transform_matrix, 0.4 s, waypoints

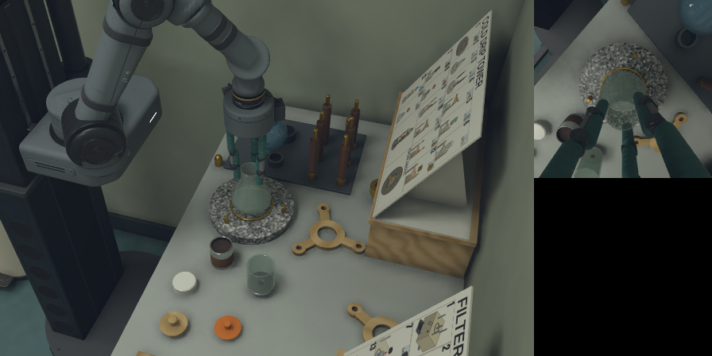R 405 59 894, 0 0 -100, 0 100 0, 42. Camera 726 -842 1852, -21 67 -72, 95 30 0
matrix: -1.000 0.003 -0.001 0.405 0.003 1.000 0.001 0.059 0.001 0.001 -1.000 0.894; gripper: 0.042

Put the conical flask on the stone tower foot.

matrix: -1.000 0.001 0.001 0.405 0.001 1.000 0.001 0.059 -0.001 0.001 -1.000 0.890; gripper: 0.038
